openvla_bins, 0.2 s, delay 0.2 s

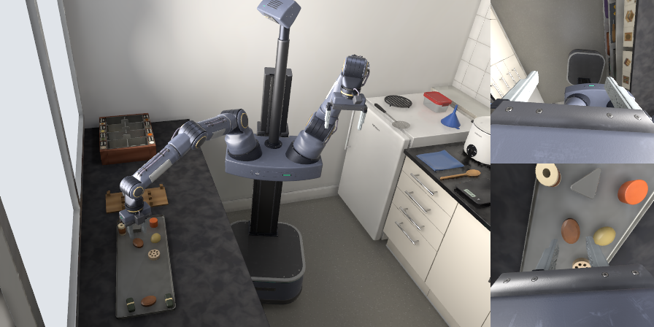R -424 272 1675, -5 83 56, 77 -32 55, 44. L 358 -139 1553, -5 83 56, -100 -5 -1, 110. Base. Camera 1248, 5 -83 -56

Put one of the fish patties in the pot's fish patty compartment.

127 137 134 128 128 128 102 128 128 128 128 128 128 255 128 128 128
